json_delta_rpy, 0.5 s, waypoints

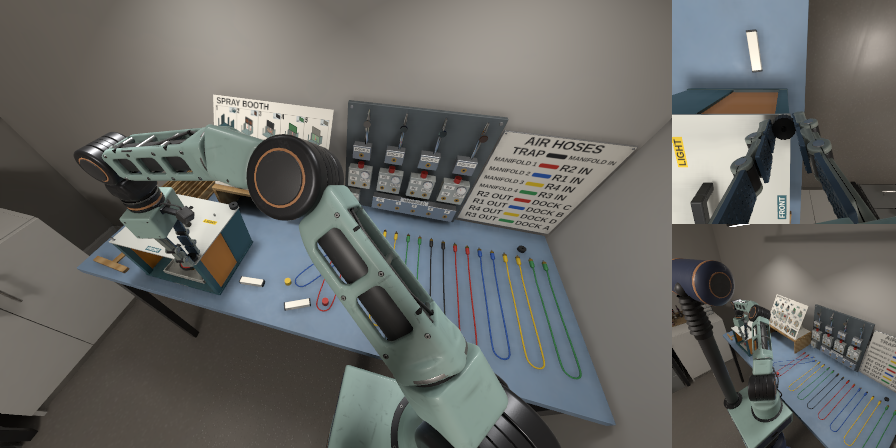R 233 607 217, 0 0 -100, -96 -27 0, 24. Base. Head 15 49. Camera -5 155 729, 64 18 -75, 27 -96 0

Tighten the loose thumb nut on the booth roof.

{"arm": {"position": {"x": -0.4, "y": 0.7, "z": -0.7}, "rotation": {"roll": 0.0, "pitch": -0.1, "yaw": -5.6}, "grip": 0.09}, "base": {"forward": -0.2, "left": 0.0, "turn_left": 0.0}}
